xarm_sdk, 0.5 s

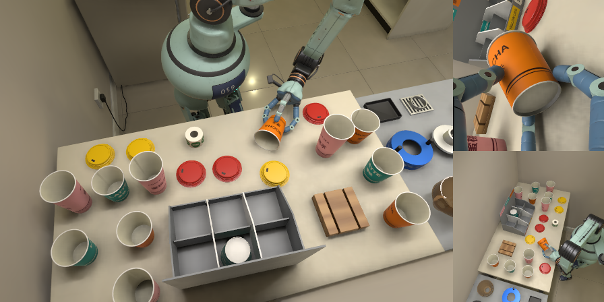R 294 27 39, 44 -85 -29, -12 26 -96, 65, tips 0 -40 147, 35 20 146, -34 20 147. Base. Camera 637 -426 823, -39 28 -88, 58 82 0
arm.set_servo_cartesian([293.8, 27.4, 38.6, -106.9, 0.5, -153.0])
arm.set_gripper_position(386)
arm.move_thumb(0.0, -40.3, 146.7)
arm.move_index(35.4, 20.0, 146.5)
arm.move_middle(-34.4, 20.0, 146.5)
base.move(0.0, 0.0, 0.0)

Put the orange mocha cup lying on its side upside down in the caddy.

arm.set_servo_cartesian([295.4, 25.2, 63.0, -107.0, 1.2, -154.0])
arm.set_gripper_position(253)
arm.move_thumb(0.0, -32.6, 145.0)
arm.move_index(25.0, 14.4, 144.5)
arm.move_middle(-25.9, 14.5, 144.5)
base.move(-0.1, 0.0, 0.0)
